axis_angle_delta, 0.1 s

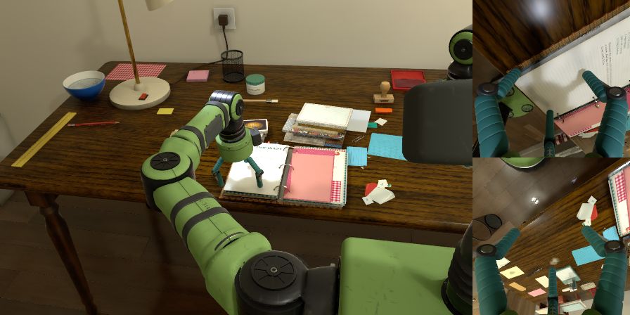R 545 -72 936, 0 0 -100, 0 100 0, 102. L 593 377 781, 14 -8 -99, 99 1 14, 102. Camera -276 153 1490, 78 21 -58, 21 -97 -7

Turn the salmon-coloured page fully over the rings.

right position: 0.0 0.0 0.0
left position: 0.0 0.0 0.8; rotation: 0.00 0.00 1.00 1.7
